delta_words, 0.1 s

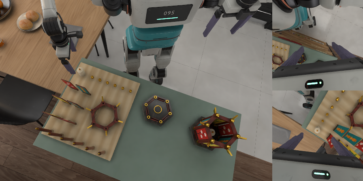R -301 767 433, -2 100 0, 9 0 -100, 128. L 422 589 505, 0 100 0, 99 0 16, 128. Base. Camera 1772, 5 94 33, 100 -5 0

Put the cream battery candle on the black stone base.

R right 1 down 6 away 5 cw 3 tipright 1 L right 0
